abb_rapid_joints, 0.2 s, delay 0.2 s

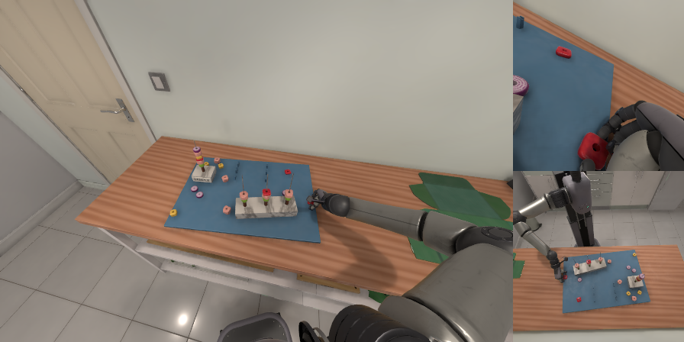R joints 113 81 33 107 31 30 -71, 486 -344 10, 22 31 -93, 82 -57 0, 16, tips 14 18 91, 14 57 92, 6 36 62, -8 34 55. Torso joints 821. Base. Camera 129 -21 636, 68 -16 -71, -23 -97 0
MoveAbsJ [112.5,80.9,33.4,107.0,31.1,29.6,-71.2], vmax, fine, tool0;
g_MoveTo 16.1;
Set_thumb [13.8,18.2,90.6];
Set_index [14.2,57.4,91.6];
Set_middle [5.5,36.3,61.9];
Set_ring [-8.2,33.7,55.4];
Set_torso [821.2];
Set_base [0.0,0.0,0.0];

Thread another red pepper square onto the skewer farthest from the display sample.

MoveAbsJ [114.2,81.8,33.0,107.6,33.1,30.4,-73.8], vmax, fine, tool0;
g_MoveTo 0.0;
Set_thumb [14.8,28.3,88.1];
Set_index [16.3,48.0,88.0];
Set_middle [5.6,36.4,57.2];
Set_ring [-8.2,33.8,51.6];
